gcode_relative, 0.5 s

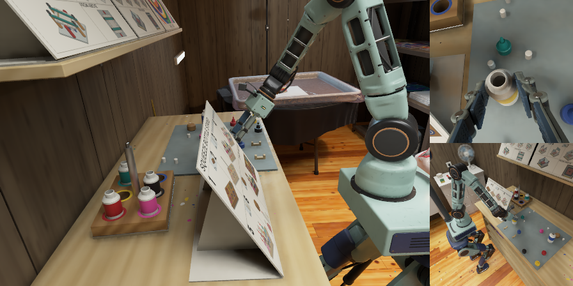R 406 -292 941, 63 12 -77, 18 -98 0, 42. Base. Camera 432 651 1342, 4 -92 -40, -100 -1 -7

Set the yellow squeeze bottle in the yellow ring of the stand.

G91 G1 X63.7 Y21.5 Z54.4 A1.4 B1.2 C0.8 S40.0
